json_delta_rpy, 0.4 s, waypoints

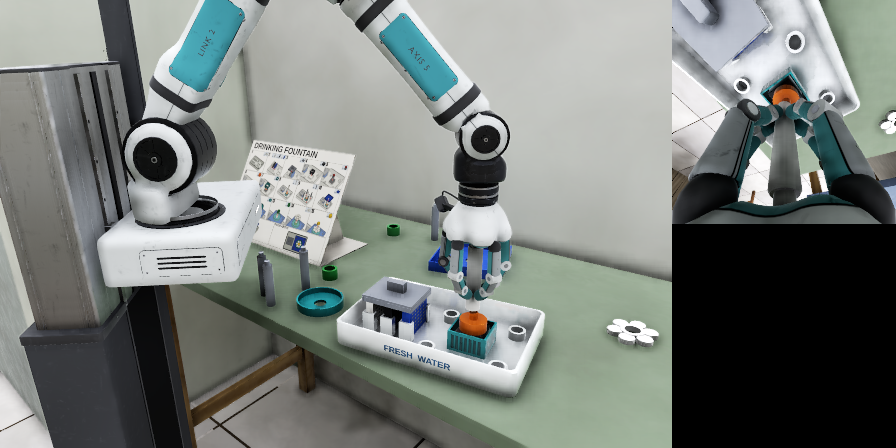R 537 -61 119, 0 0 -100, 83 -55 0, 17, tips 0 -16 146, 16 -5 146, 10 14 146, -9 13 146, -15 -5 146. Base. Camera 311 -798 506, 1 94 -34, 100 -2 -4

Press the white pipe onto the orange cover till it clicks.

{"arm": {"position": {"x": 3.7, "y": 2.2, "z": -11.3}, "grip": 0.12, "thumb": {"thumb_x": 0.0, "thumb_y": 27.0, "thumb_z": -18.1}, "index": {"index_x": -34.1, "index_y": 10.3, "index_z": -28.0}, "middle": {"middle_x": -21.3, "middle_y": -31.6, "middle_z": -29.9}, "ring": {"ring_x": 22.6, "ring_y": -30.1, "ring_z": -30.9}, "little": {"little_x": 34.3, "little_y": 11.5, "little_z": -29.2}}, "base": {"forward": 0.2, "left": 0.0, "turn_left": 0.0}}
